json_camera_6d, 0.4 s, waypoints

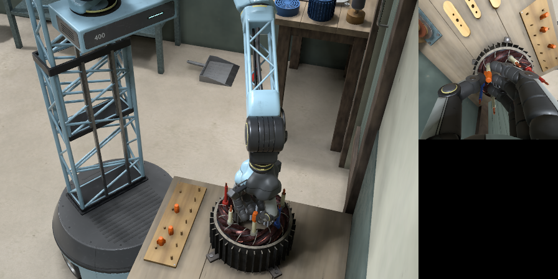R 124 192 1423, -1 74 68, -61 -54 58, 11, tips 0 -17 175, 30 12 177, 0 17 178, -30 10 176. Base. Camera 2140, 1 -73 -68
{"arm": {"position": [0.124, 0.192, 1.423], "rotation": [-0.796, 0.405, -0.450, -0.606, -0.543, 0.581], "gripper": 0.011, "thumb": [0.000, -0.017, 0.175], "index": [0.030, 0.012, 0.177], "middle": [0.000, 0.017, 0.178], "ring": [-0.030, 0.010, 0.176]}, "base": [0.000, 0.000, 0.000]}

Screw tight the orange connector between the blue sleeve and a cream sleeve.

{"arm": {"position": [0.123, 0.191, 1.423], "rotation": [-1.000, -0.022, 0.008, 0.021, -0.677, 0.735], "gripper": 0.012, "thumb": [0.000, -0.018, 0.175], "index": [0.030, 0.013, 0.177], "middle": [0.000, 0.018, 0.178], "ring": [-0.030, 0.011, 0.176]}, "base": [0.000, 0.000, 0.000]}
